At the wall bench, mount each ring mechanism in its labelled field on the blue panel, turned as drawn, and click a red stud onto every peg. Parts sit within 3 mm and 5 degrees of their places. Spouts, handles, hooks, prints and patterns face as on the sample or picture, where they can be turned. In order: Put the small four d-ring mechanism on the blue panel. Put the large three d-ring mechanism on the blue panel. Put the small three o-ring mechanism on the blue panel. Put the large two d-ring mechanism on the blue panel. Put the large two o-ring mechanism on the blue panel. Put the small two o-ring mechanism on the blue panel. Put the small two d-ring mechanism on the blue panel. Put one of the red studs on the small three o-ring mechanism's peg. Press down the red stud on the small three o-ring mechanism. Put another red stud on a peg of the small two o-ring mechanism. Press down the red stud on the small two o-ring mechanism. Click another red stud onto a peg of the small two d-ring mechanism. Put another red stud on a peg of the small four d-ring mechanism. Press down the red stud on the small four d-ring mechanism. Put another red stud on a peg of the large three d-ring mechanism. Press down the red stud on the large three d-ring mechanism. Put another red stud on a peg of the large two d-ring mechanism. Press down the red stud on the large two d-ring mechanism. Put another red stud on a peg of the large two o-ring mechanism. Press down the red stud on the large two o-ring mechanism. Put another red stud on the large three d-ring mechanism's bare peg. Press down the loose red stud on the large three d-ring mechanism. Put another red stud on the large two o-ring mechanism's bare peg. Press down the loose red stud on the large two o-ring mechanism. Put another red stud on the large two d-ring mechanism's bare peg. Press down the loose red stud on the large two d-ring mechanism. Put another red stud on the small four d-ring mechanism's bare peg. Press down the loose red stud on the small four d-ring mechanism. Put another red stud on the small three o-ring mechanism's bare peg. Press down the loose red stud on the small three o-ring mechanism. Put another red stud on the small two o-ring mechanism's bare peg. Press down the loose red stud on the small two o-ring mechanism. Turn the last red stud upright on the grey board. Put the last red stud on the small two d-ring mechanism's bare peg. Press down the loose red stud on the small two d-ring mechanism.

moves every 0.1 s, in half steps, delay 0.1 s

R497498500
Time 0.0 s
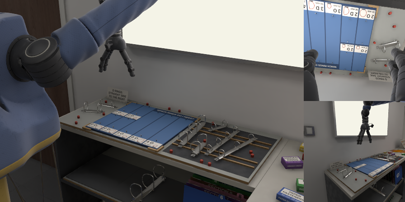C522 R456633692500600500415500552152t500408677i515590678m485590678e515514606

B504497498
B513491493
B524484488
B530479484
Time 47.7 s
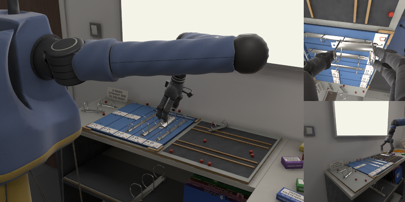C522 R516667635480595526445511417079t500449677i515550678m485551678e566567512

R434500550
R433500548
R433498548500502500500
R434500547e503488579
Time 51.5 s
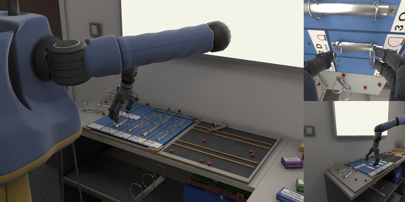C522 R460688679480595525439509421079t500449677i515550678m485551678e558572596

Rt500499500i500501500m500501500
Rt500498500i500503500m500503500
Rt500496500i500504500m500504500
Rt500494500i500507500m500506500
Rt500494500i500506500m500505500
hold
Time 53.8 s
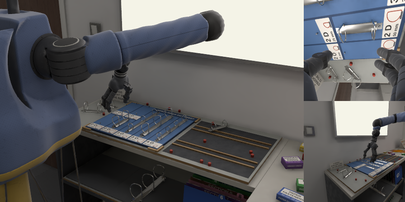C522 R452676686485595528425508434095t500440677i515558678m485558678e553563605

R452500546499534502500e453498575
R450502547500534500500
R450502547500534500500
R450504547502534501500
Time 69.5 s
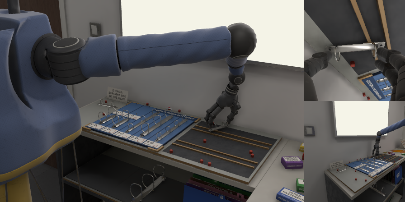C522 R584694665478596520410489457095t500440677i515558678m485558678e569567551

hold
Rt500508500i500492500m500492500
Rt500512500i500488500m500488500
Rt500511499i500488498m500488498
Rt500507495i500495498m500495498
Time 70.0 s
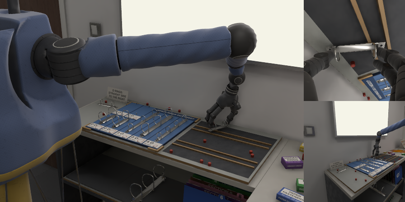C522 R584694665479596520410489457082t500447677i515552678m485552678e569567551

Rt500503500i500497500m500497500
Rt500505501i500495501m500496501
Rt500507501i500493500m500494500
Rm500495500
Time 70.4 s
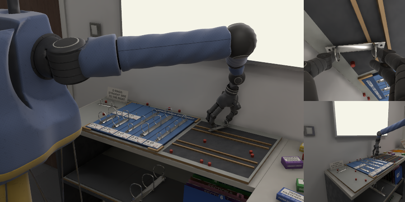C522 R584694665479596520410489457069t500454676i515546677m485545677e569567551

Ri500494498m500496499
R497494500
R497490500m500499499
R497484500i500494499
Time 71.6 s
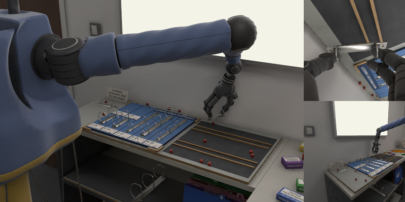C522 R578681669478595520412489455062t500457675i515544676m485539675e568560551

R429480540501494498500
R428488542500494500500e495494537
R429492540500494500500e495496542
R429492540500494500500e495500537
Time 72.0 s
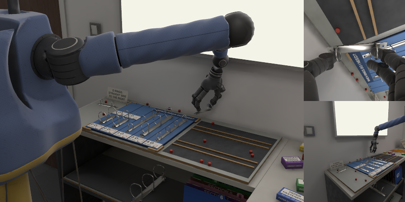C522 R564676677478596520414491451062t500457675i515544676m485539675e567558557

R428492542502494501500e493502543
R426492541502494501500e493498541
R426492541503494500500
R429492540501494498500
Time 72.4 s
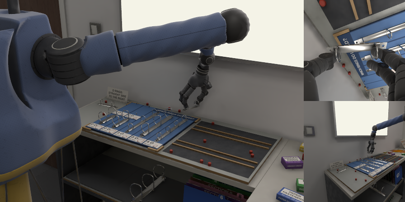C522 R548675687477595519416491447062t500457675i515544676m485539675e566556566

R428492542501494498500
R429490543502494501500
R429490540502494501500e487500548
R429492540503494500500e484496551
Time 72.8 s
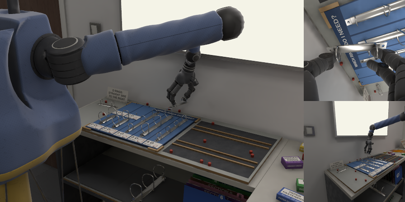C522 R533674696477595519418492443062t500457675i515544676m485539675e563556576

R429492540503494500500
R429492540501494498500
R429494540500496500500
R428492542502496501500
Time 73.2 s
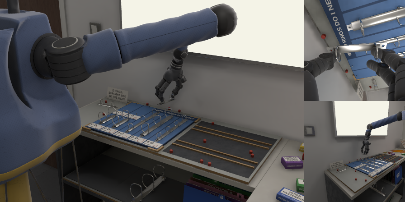C522 R518673705477595519421493439062t500457675i515544676m485539675e560555587

R428492542503494500500e476500555
R428492542503494500500e472498560
R428490542501494498500e473498555
R429492540503494500500e472500554
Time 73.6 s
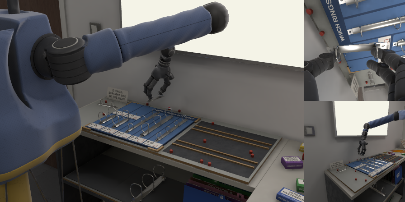C522 R502672714476595519423493436062t500457675i515544676m485539675e554555599

R429492540503494500500e470506556
R428492542503494500500e469508557
R428496542500494500500
R429504540500494500500
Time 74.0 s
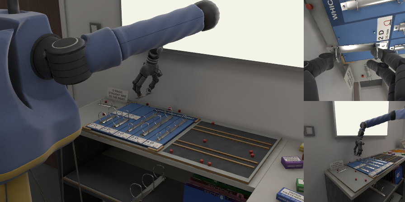C522 R487671724476595519426495433062t500457675i515544676m485539675e548554611

R433514536503494500500
R441528532503496500500
R453540526503496500500
R468548518503496500500e478528534
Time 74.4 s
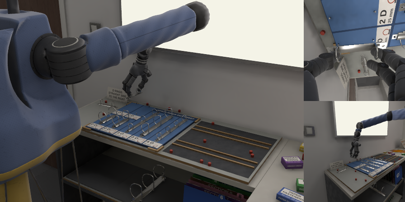C522 R473675732475595518429495430062t500457675i515544676m485539675e541558623

R480548509503496500500e487530523
R486542504
R492536501500498500500
R496528499
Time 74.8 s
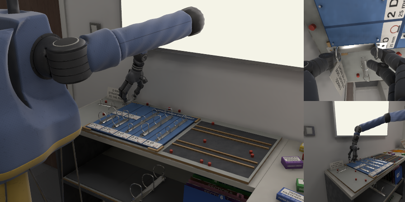C522 R468685735475595519431496428062t500457675i515544676m485539675e537564629

R497514500
hold
R498498499
hold
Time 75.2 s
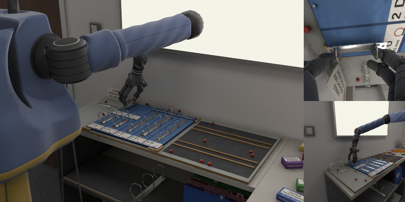C522 R468690735475595518432496427062t500457675i515544676m485539675e537566630

hold
hold
hold
R498498499
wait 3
R497498500501500498500
R499500502503502497500
R499504502
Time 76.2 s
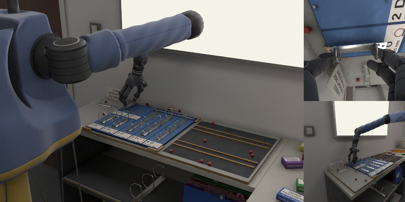C522 R468690735475595518432496427062t500457675i515544676m485539675e537567629

R500508500501502498500
R498508499
R498508499
R497508500
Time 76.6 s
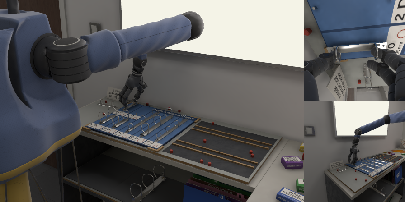C522 R468692735476595520431498428062t500457675i515544676m485539675e537568630

R497508500
R497506500
hold
R497502500
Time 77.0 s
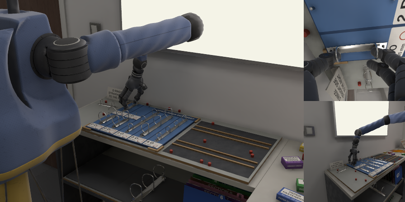C522 R468694735476595520431497428062t500457675i515544676m485539675e537569630

hold
hold
R498498499
Ri500494499
Ri500493499
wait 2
Rt500504499i500494499
R496496499t500502500i500497500
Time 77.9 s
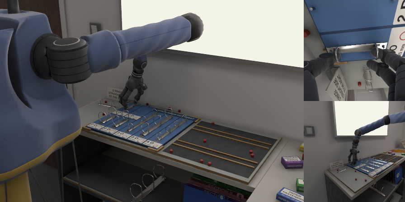C522 R468694735476595520431497428062t500457675i515544675m485539675e537569630

R496494499t500501500i500500501
R497492500t500499502i500502503m500502503
R498492499t500497501i500503502m500503502
R498492499t500496501i500503501m500504502
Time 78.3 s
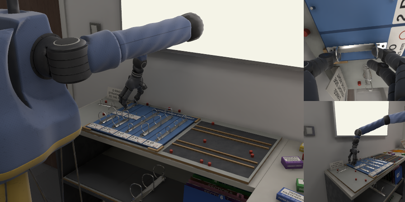C522 R468693735476595520431498428066t500455676i515547677m485541677e537569630

Rt500491500i500507500m500509501
R497494500t500487500i500511500m500514500
R497492500m500513500
R497486500m500509500
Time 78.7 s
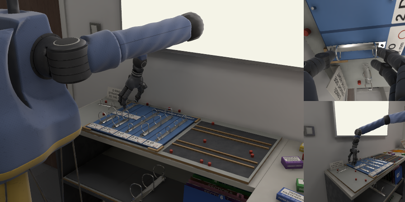C522 R468692735476595520431498428087t500444677i515555678m485552678e537568630

R498474499
R498464499t500499500
R497456500t500499500
R496464499
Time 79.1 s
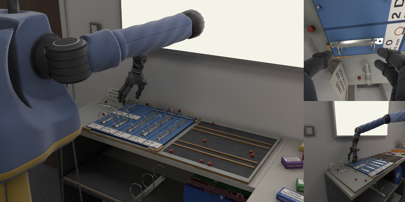C522 R469687735476595520431498428095t500441677i515558678m485558678e538566629

hold
R497496500
hold
hold
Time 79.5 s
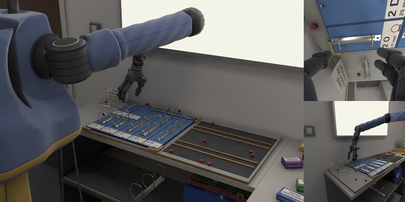C522 R468684735476595520431498428095t500440677i515558678m485558678e538563628

R478496505500524500500m500501500
R459496513498548499500e486516520
R451498517497558497500e471512536
R449498518497560497500
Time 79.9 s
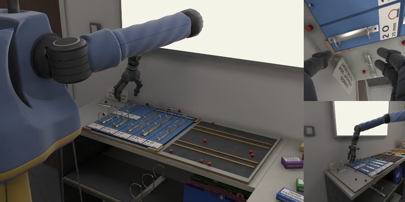C522 R463683737481595524416497446095t500440677i515558678m485558678e536565630

R445500517498562499500
R447496519498562499500
R449496518497562500500
R448498520497562500500e438510558
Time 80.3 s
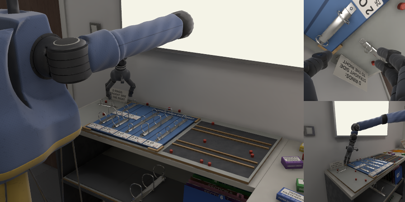C522 R453683742494596528401497490095t500440677i515558678m485558678e528568640

R447500519496564499500
R447500519497562500500
R448504520497562500500
R452508518497560500500e422504555
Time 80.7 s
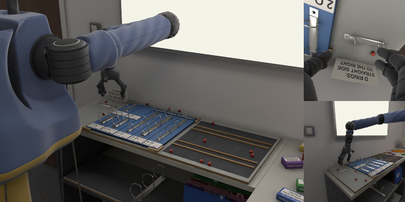C522 R442684746506597525407496537095t500440677i515558678m485558678e514570652

R462510515500542500500e431478544
R474512510500524500500e455488528
R487508503
hold
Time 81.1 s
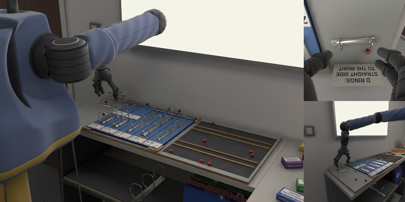C522 R435687749512597521421496561095t500440677i515558678m485558678e501569661

hold
hold
R496518499
R496538499
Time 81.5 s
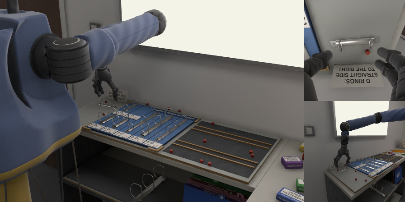C522 R435687749512597522421496561095t500440677i515558678m485558678e500569661

R497542500
R500528500
R498516499
hold
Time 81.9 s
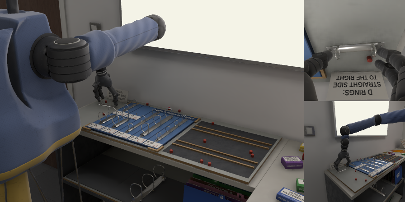C522 R435695749512597521421496561095t500440677i515558678m485558678e500575662

hold
hold
Rt500504500i500495500m500496500
Rt500512500i500488500m500489500
Ri500488498m500489499
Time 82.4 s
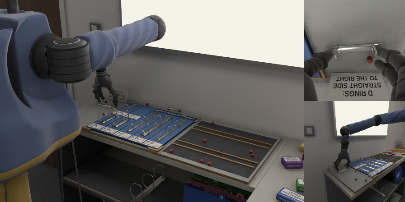C522 R435696749512597522421496561091t500443677i515556678m485556678e500575662

Rt500510496i500489494m500488494
Rt500504497i500494495m500495497
Rt500500501i500499501m500499501
Rt500502502i500498502m500499502
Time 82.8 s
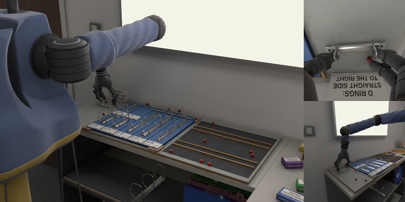C522 R435696749512597522421496561069t500453674i515545673m485544675e500575662

Rt500506501i500495502m500496501
Rt500507500i500494500m500495500
R498494499t500507500i500493498m500495498
R498492499i500492497
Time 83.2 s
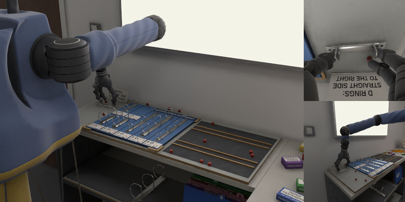C522 R435696749512597522421496561065t500455676i515545676m485541676e500575662

R497490500t500504500i500492498
R498486499i500492498
R505482494500498500500t500504499
R514480488500492500500
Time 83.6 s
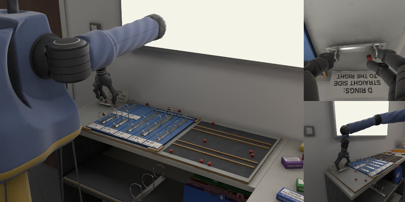C522 R436693749512597522421496561063t500456676i515544674m485538675e500574662

R527478483501482498500e533478478
R535476479501472498500
R544476477501466498500
R546476475503464500500
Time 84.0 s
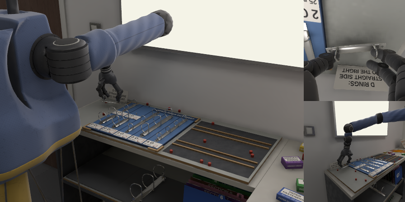C522 R442689745509597524412496547062t500456676i515543674m485538675e507569657

R544476474503464500500
R544476474502464501500e559480450
R543478475502464501500e558482447
R544478477503464500500e557486446
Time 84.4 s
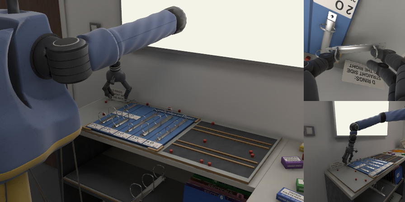C522 R453684740502596528402496521062t500456676i515543674m485538675e521564646

R546480475503464500500e551486446
R546478475502464501500
R546476475502464501500
R546476475502464501500
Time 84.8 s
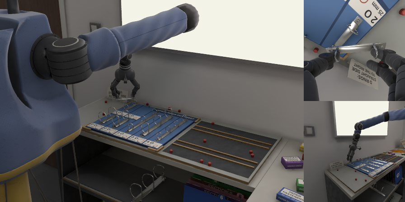C522 R463680734494595529400496494062t500456676i515543674m485538675e533560633

R546478475502464501500
R547480476503464500500e537486448
R549486475503464500500e533486450
R549492475502464501500
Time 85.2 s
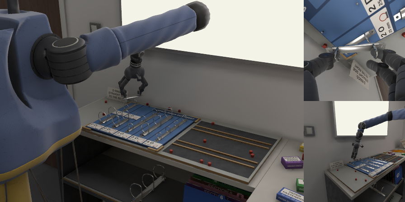C522 R473676729486595528406496466062t500456676i515543674m485538675e542557621

R544504477500466503500
R542518480502466501500
R531532484502466501500
R523540488502466501500
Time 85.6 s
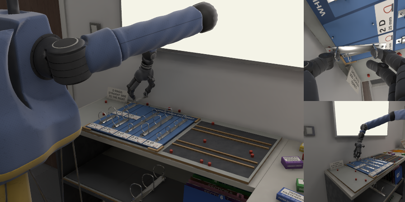C522 R483678724478594525418495443062t500456676i515543674m485538675e548556612

R513544493502470501500e502522504
R505538497502478501500e498516509
R500528497502488501500
R497520497
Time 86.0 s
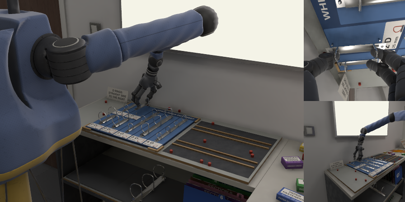C522 R486688723472594520431495427062t500456676i515543674m485538675e548560613

hold
R498500499
Rt500505499i500495499
hold
hold
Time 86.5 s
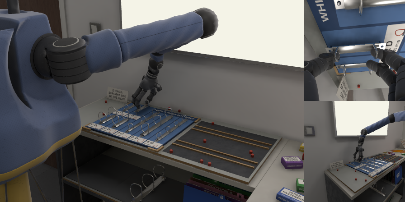C522 R486690722471594520432495427062t500456676i515544674m485538675e549562613

R498500499501500498500
R500504497503502497500
R500506497
R498508499
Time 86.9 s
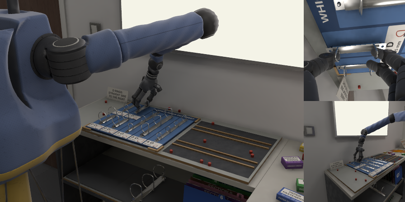C522 R487691722473594522431497428062t500457676i515544674m485538675e549562612

R497508500
R494508501
R494508501
R496510499
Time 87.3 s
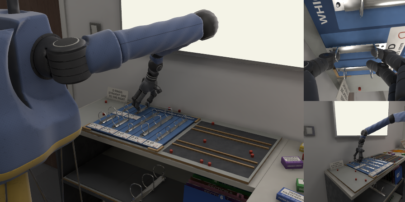C522 R486693722473594522431497428062t500457676i515544674m485538675e549564613

hold
R497498500
hold
hold
hold
